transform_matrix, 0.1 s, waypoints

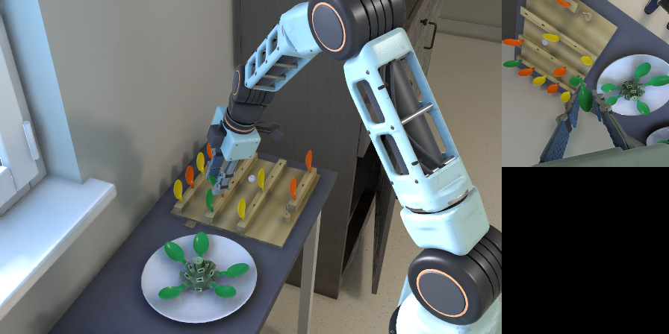R 528 -267 169, 34 -7 -94, -68 68 -29, 29. Base. Camera 81 586 968, 31 -72 -62, -92 -39 0
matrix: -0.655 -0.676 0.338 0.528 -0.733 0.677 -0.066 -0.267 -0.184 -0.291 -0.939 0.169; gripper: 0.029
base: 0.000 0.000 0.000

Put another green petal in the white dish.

matrix: -0.517 -0.812 0.269 0.516 -0.853 0.514 -0.088 -0.225 -0.067 -0.276 -0.959 0.169; gripper: 0.028
